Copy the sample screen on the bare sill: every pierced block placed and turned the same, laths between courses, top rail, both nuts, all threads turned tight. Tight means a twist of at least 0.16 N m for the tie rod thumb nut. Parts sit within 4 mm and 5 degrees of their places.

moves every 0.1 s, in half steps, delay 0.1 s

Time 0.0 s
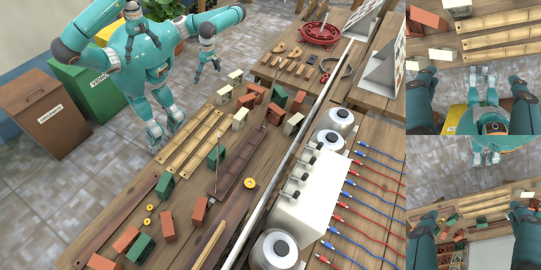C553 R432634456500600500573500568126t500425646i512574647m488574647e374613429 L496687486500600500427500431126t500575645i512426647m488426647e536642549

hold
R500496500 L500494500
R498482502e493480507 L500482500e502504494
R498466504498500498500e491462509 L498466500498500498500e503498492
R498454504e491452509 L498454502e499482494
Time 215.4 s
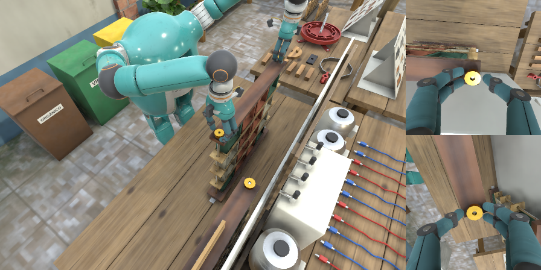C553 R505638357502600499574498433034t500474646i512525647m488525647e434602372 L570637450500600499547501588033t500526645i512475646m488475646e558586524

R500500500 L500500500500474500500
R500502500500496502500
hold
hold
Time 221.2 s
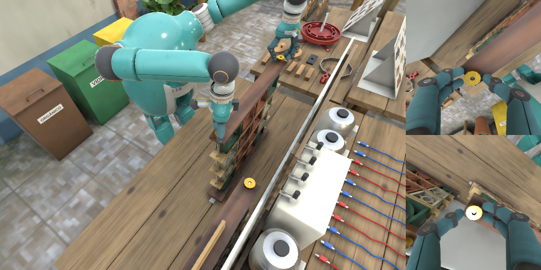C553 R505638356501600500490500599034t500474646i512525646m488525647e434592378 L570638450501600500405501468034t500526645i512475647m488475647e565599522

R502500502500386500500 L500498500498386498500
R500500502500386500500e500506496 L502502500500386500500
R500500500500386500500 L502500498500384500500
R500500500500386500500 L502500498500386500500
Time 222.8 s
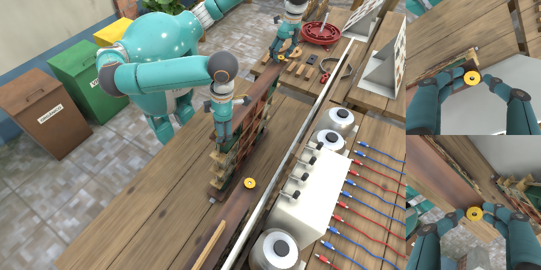C553 R505638357501600500522499402034t500474646i512525646m488525647e434601373 L570638450500600500590500544034t500526645i512475647m488475647e559588524

R500500498500394500500 L500500500500394500500e486480501
R500500498500432500500 L500500500500432500500
hold
hold
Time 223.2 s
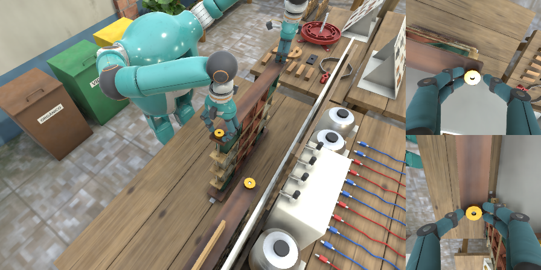C553 R505638357502600500586498449034t500474646i512525646m488525647e434603372 L570637450500600499530501595034t500526645i512475647m488475647e556584524

hold
Rt500504500i500496500m500495500 Lt500496500i500504500m500504500
R500500500500502500500t500505500i500490500 L498500500500502500500t500490500i500505500m500510500
R500502500500504500500t500505500i500494500m500495500 Li500505500m500505500
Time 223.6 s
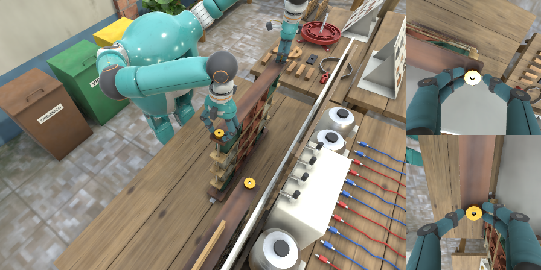C553 R505638357502600500587498450031t500476646i512523646m488523647e434603372 L570637450500600500529500596031t500525645i512476647m488476647e556584524

Rt500505500i500495500m500495500 L500500500500504500500t500495500i500505500m500505500
R500502500500502500500t500505500i500499500m500495500 Lt500501500i500505500m500501500
R498500500500508500500t500503499i500497499m500497499 L500502500500508500500t500498500i500501500
R500500500500530500500t500511496i500491497m500491497 L500502500500530500500t500490497i500506498m500507498
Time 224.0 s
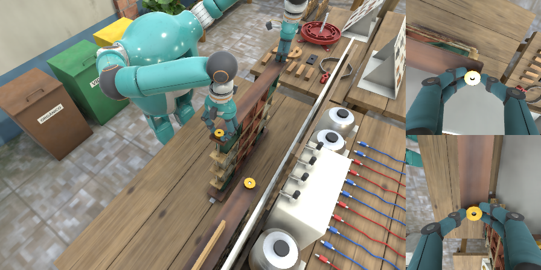C553 R505638357502600500585498448022t500480646i512518647m488520647e434603372 L570637450500600500531500595023t500521646i512481647m488481647e556585524

R500500500500558500500t500518492i500485495m500485494 L500500500500558500500t500481493i500511496m500513495
R500500502500584500500t500519491i500485494m500484494 L502500500500584500500t500479490i500514494m500516493
R500500502500602500500t500519491i500485494m500484494 L500500498500602500500t500486494i500509497m500511496
R502500500500610500500t500519492e499486506 L500500498500608500500t500488495i500508497m500510497
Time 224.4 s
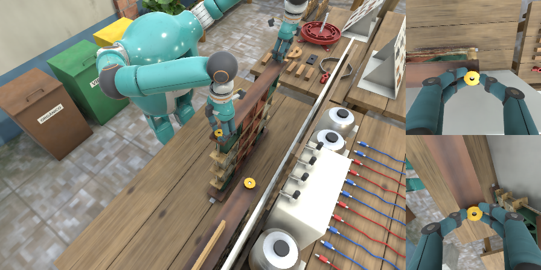C553 R505638357501600499551499414019t500482645i512517646m488519646e434602372 L570638450500600500572500569018t500518645i512482646m488482646e558587524

R502498500500610500500i500484494 L500500498500610500500
R500498500500610498500t500519492m500484494 L498500498500612500500t500486495i500509497m500511497e506510497
R500498500500612498500 L498500498500612500500t500484494i500510497m500512496
R500500500500612500500 L498500498500610500500t500482493i500512496m500514495
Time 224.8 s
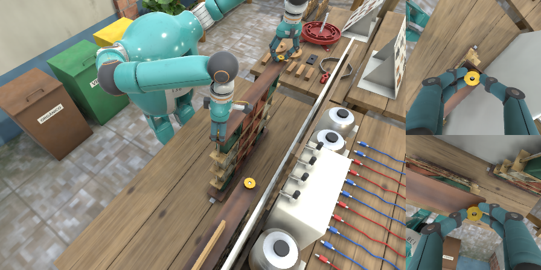C553 R505638357502600499472500404019t500482645i512516646m488518646e434600374 L570638450500600500600500495019t500518645i512482646m488482647e560590524

R500500500500612500500 L498500500502610500500t500482492
R500500500500610500500 L498500500502610500500
R500498500500610500500 L498500500500612500500t500483493i500511496m500513495e504506498
R500498500500610500500 L498500500500612502500
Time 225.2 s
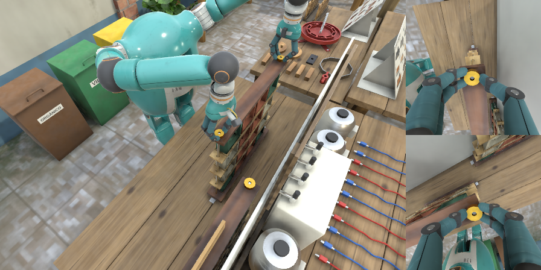C553 R505638357501600499411501455019t500482645i512516646m488518646e434598375 L570638449500600500564500424018t500518645i512482646m488482647e562593523

R500500500500612500500e499484508 L498500500500612500500
R500500500500612500500 L498498502500610500500
R500498500498612500500 L498498502500610500500
R500498502498612500500 L498500502500612500500e504508498
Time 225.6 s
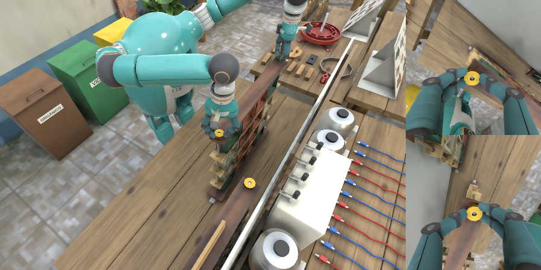C553 R505638356501600500406501535019t500482645i512516646m488518646e434595376 L570638449500600500488500401019t500518645i512482646m488482646e563595523

R500500502500610498500 L498500502500612500500
R500500502500610498500 L500500502500612500500
R500500502500612500500 L500500502502610500500
R500500500500612500500 L500498502502610500500e504508498
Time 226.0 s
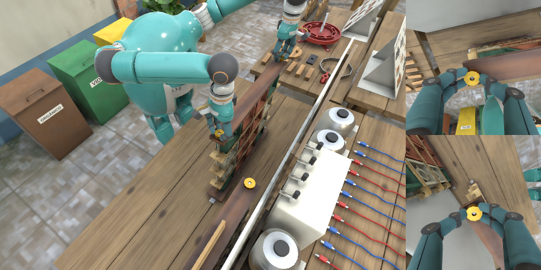C553 R505638356501600499462501592019t500481645i512516646m488518646e434593377 L569638450501600499419500442019t500518645i512482646m488482646e564597523

R500500500500612500500 L500500502500612502500
R500500502500612500500 L502500502500612502500
R500498502500610500500e501480514 L502498502500612500500
R500500502500610500500t500519492i500486495m500486495 L502498502500612500500
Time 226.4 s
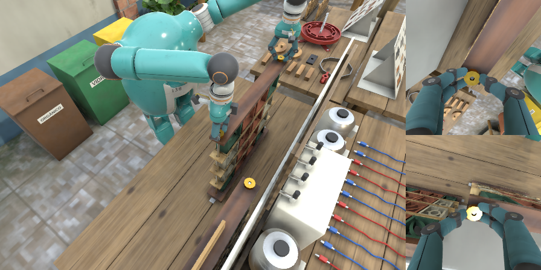C553 R505638356501600500533500595019t500481645i512516646m488518646e434591379 L569638450500600499400500510019t500518645i512482646m488482646e565600523

R500500502498612500500 L502500502500610500500e502506500
R500500502498612500500 L502500500500610500500
R500500502500604500500 L502500500500604500500
R500500500500566500500 L502500500500566500500
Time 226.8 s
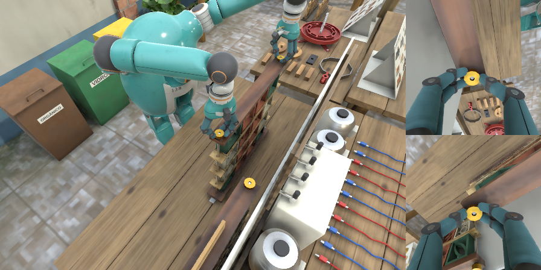C553 R505638357501600499591499540019t500481645i512516646m488518646e434587382 L569638450500600499439501580019t500518645i512482646m488482646e566602523

hold
R500498500500504500500 L500498500500504500500
hold
Rt500514494i500489496m500489496 Lt500488495i500508497m500510497
R500500500500498500500t500505499i500496499m500496499 L500498500500498500500t500496499i500503499m500503499
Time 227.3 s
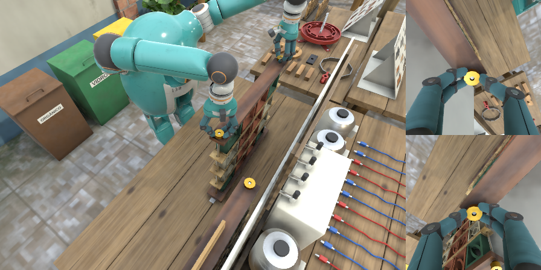C553 R505638357501600500599499512019t500481645i512516646m488518646e434586383 L570638450500600499465501594019t500518645i512482646m488482646e567603522

Rt500499500i500501500m500501500 Lt500501500i500499500m500499500
R500500500500498500500t500498500i500502500m500502500 L500500500500498500500t500502500i500498500m500498500
R500500500500494500500t500497500i500503500m500503500 L500500500500494500500t500503500i500497500m500497500
R500500500500482500500t500496500i500504500m500504500 L500500500500482500500t500504500i500496500m500496500
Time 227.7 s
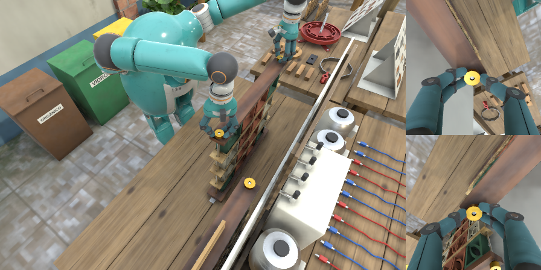C553 R505638357501600500599499513022t500479645i512518646m488520647e434586383 L570638450500600499464501593022t500520646i512480646m488480647e567603522

R500500500500462500500t500495500i500507500m500505500 L500500498500464500500t500506500i500494500m500494500
R500500498500430500500 L500500498500434500500m500496500e496490502
R500500498500404500500t500498500i500504500m500502500 L498500500500408500500t500503500i500498500m500498500
R500500498500390500500 L498500500500394500500
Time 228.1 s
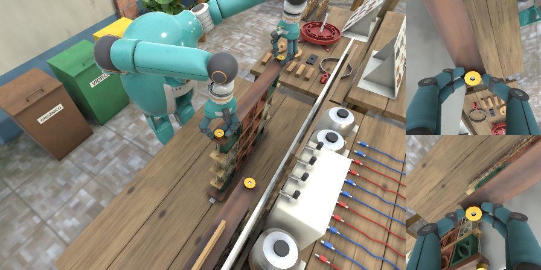C553 R505638357501600500591499542032t500475645i512524646m488524647e434587381 L570638450500600499439501580033t500525646i512475646m488475647e566602522

R500500500500386500500 L498500500500390500500
R500500498500386502500 L500500498500390500500e494486503
R502500500500386502500 L500500498500390500500
R502500500500386500500 L500498500500392498500
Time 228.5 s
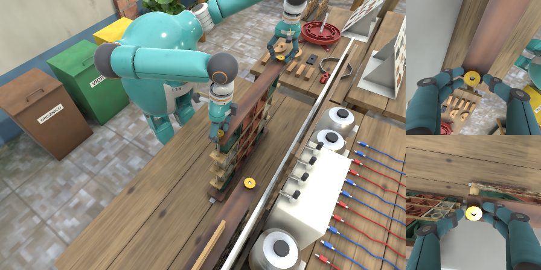C553 R505638356501600500530500595034t500474645i512525646m488525647e434590379 L569638450500600500401500512034t500526646i512475646m488475647e565600523

R502498500500386500500 L500500500500392498500
R502500500500386500500e500508496 L500500498498390500500e492486503
R502502502500386500500 L502500498498390500500
R500500502500386500500 L502498500500390500500
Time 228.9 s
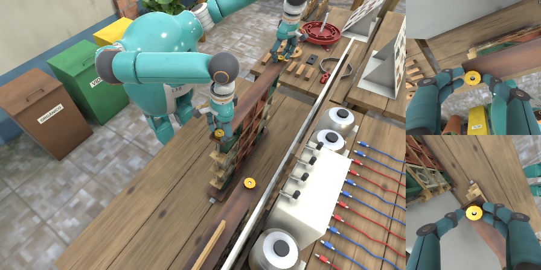C553 R505638356501600499449501586034t500474645i512525646m488525647e434593377 L569638450500600500423500437034t500526646i512475646m488475647e564598523

R500502500500388502500 L500502500500390500500
R502498500500386500500 L500500498500390500500e492484501
R502498502500386500500 L502498500500392500500
R498500502500386500500 L502498500500392500500
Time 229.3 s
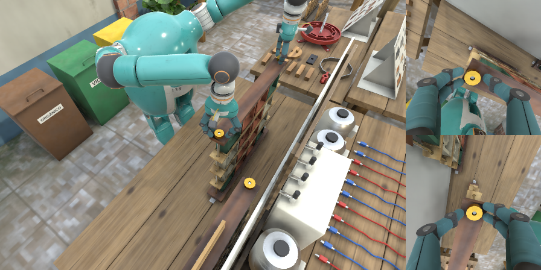C553 R505638357501600499402501519034t500474645i512525646m488525647e434596376 L570638449500600500493500400034t500526646i512475646m488475647e563595523

R498500502500386500500 L502500500500390498500
R500500502500386502500e500506498 L500500500500390500500
R500500502500386502500 L500500502500390500500
R500498502500386500500 L502500502500390500500e492486503
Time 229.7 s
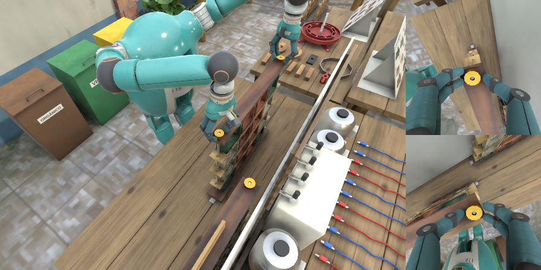C553 R505638357501600499420500440034t500474645i512525646m488525647e434598374 L570638449500600500567500426034t500526646i512475646m488475647e562593523

R498500500502386500500 L502500502500390500500
R498500498502386500500 L500500500500390500500
R498500500500386500500 L500500502500390500500e490484503
R498500500500386500500 L500500502500392498500
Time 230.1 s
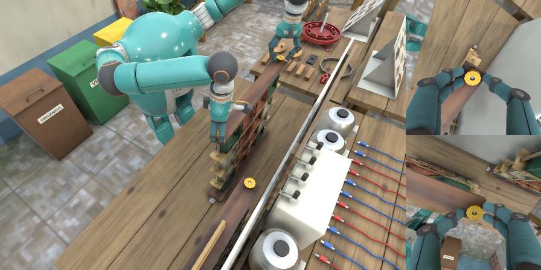C553 R505638357502600500492500400034t500474645i512525646m488525647e434600373 L570638450500600500600500499034t500526646i512475646m488475647e560590524

R498500500500394500500 L498498502500392498500
R500502500500434500500 L498502500500390500500
R502502500500474500500 L500500500500396500500e492488501
L500500500500436500500
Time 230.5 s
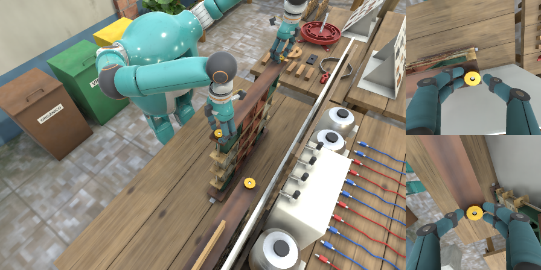C553 R505638357502600500558499419034t500474645i512525646m488525647e434602372 L570638450500600500570500571034t500526646i512475646m488475647e558587524

R500500500 L500500502500476500500
hold
hold
Rt500504500i500496500m500496500 L500500500500502500500t500495500i500504500m500505500
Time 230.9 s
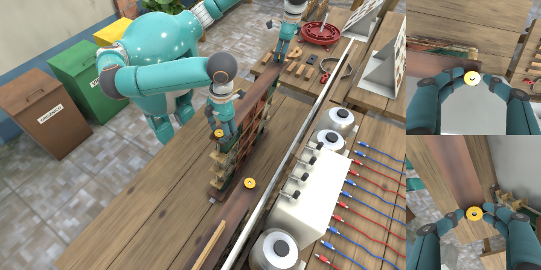C553 R505638357502600500560499420034t500474645i512525646m488525647e434602372 L570638450500600500547500589034t500526646i512475646m488475647e557586524

R500500500500502500500t500505500i500490500m500495500 L500500500500504500500i500510500
R500498500500504500500t500505500m500495500 Lt500495500m500506500
Rt500505500i500495500m500495500 L500500500500502500500t500495500i500505500m500506500
R500500500500502500500t500505500i500501500m500495500 L500500500500502500500t500495500i500499500m500506500
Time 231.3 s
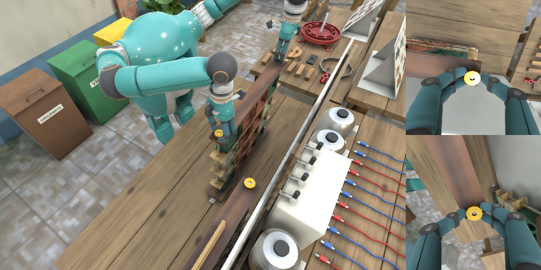C553 R505638357502600500559499419025t500478645i512519647m488521647e434602372 L570638450500600500548500588025t500522646i512481647m488479647e558586524

R500500500500508500500t500501500i500498500m500498500 L500500500500508500500t500496499i500504499m500504499
R500500500500530500500t500508497i500491497m500494498 L500500500500532500500t500488495i500511496m500509496
R500502500500558500500t500514494i500485495m500489496 L500500500500562500500t500487494i500513495m500511495
R500500502500586500500i500487495e498486504 L500500500500590500500t500488495i500510496m500510496e506508499
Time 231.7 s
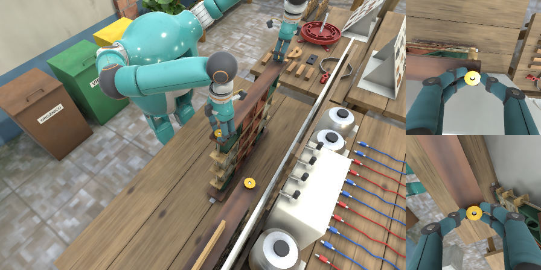C553 R505638357502600500550499414023t500479646i512519647m488519647e434602373 L570638450500600500557500582021t500519646i512482647m488481647e558587524

R502500502500602500500t500514495i500487496 L500500498500606500500t500487496i500511497m500510497
R502500500500610500500t500514495 L500498498500616500500t500486495i500511497m500511497
R502500500500612500500 L500498498500618502500t500483494i500513496m500513496
R502500500498612500500t500516494i500485495m500489496 L500500498500618502500t500482492i500514495m500514495e506510497
